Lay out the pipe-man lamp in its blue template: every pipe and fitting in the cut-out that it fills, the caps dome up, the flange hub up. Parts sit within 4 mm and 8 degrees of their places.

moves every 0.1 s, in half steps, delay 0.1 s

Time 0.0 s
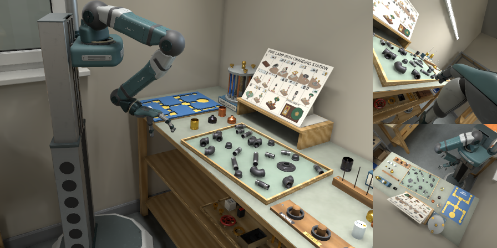C524 R479658585545588484579453461096t515488623i521606624m504606625e489562577

hold
R513496495
R534488487
R557480478500498500500
R571472476498498500500
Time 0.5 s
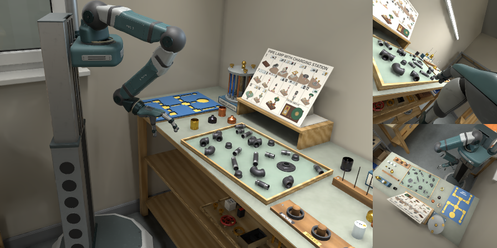C524 R484656584545588484579453461096t515488623i521606624m504606625e489558576

R578462474498496500500
R584454473498496502500
R584456471500496508500
R578466472503496516500
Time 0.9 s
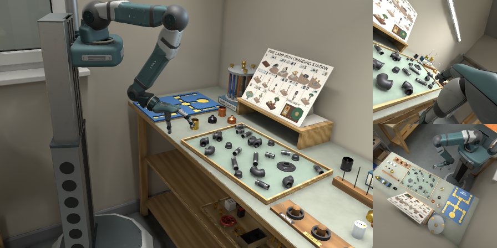C524 R501648578544589484581454464096t515488623i521606624m504606625e491539577

R567476476507498525500
R551484482510498531500
R536484485511498533500
R526480489513498534500
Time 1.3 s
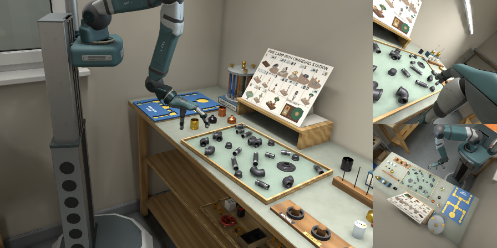C524 R513644574527596490589471463096t515488623i521606624m504606625e488517580

R519474492513500534500
R511470496513500534500
R504474497509500527500
R500486498505500513500
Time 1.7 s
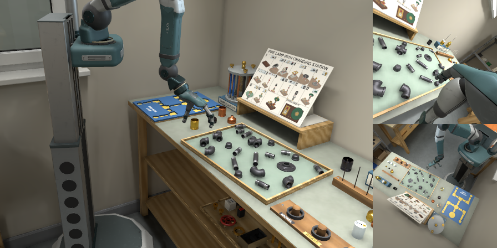C524 R516639572503600499593496462096t515488623i521606624m504606625e481501582

hold
hold
R500498498
R503482485500504500500
R505460466500508500500
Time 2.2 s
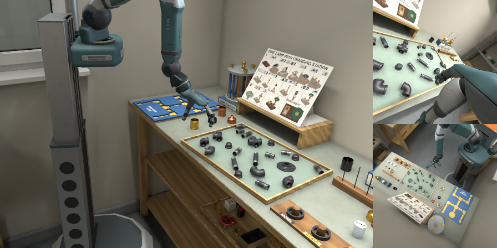C524 R516637572500600500593500462096t515488623i521606624m504606625e479497583

R506442450500510500500
R502432440500512500500
R497422433500514500500
R492416430500516500500
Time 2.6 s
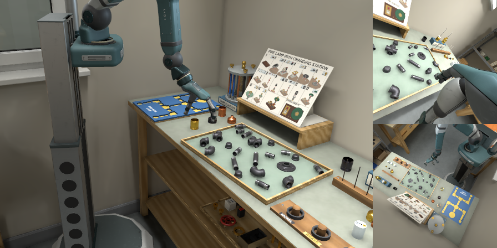C524 R517627563500600500590500456096t515488623i521606624m504606625e471488581

R483414428500516500500
R477416427500516500500
R470416431500518500500
R464418432500518500500
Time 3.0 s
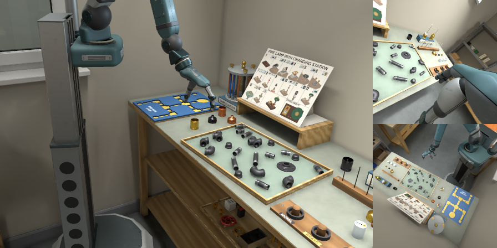C524 R514609548500600500584500445096t515488623i521606624m504606625e457476581

R456420435500518500500
R451420436500518500500
R443422440500518500500
R437424441500518502500
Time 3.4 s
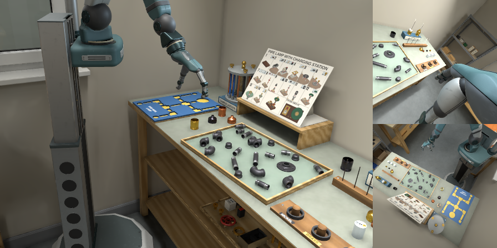C524 R506591535501600500576500435096t515488623i521606624m504606625e442467584

R432426444500520502500
R426428447500520500500
R421432451498520500500
R417436453498522500500
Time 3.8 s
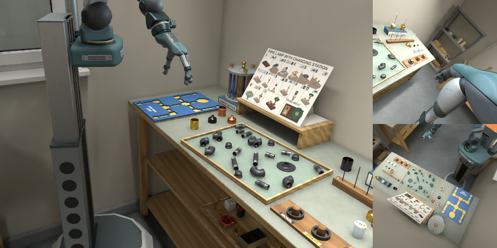C524 R492575524500600500565500424096t515488623i521606624m504606625e429462591

R412440458500522500500
R407444462500524502500
R403448464500524502500
R402452469500524502500
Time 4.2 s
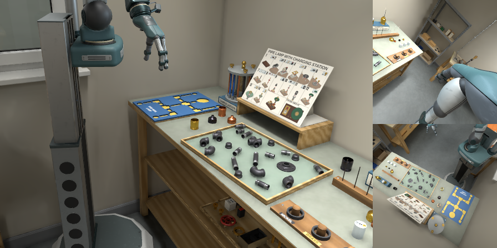C524 R475562515501600500552500415096t515488623i521606624m504606625e419459599

R405460474500524502500
R410468477500522500500
R418476480500520502500
R429482484500518502500
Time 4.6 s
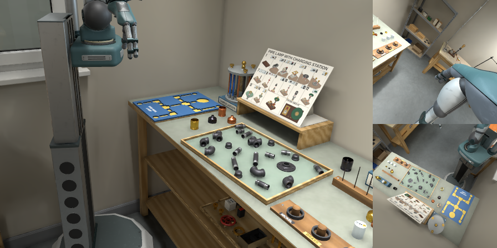C524 R456553510501600500536500407096t515488623i521606624m504606625e413458607

R455492491
R481498496
hold
R498502498500500500500
